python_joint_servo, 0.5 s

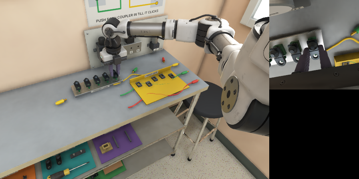R joints 31 82 -96 90 -99 84 -132, 773 135 47, 0 0 -100, 20 -98 0, 23. Torso joints 690. Base. Camera 134 255 561, 68 -24 -69, -30 -95 3
arm.servo_j([0.547, 1.424, -1.681, 1.568, -1.720, 1.458, -2.303])
arm.gripper.move(0.023)
torso.move(0.690)
base.move(0.000, 0.000, 0.000)

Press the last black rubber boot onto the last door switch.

arm.servo_j([0.537, 1.416, -1.695, 1.551, -1.725, 1.451, -2.307])
arm.gripper.move(0.000)
torso.move(0.689)
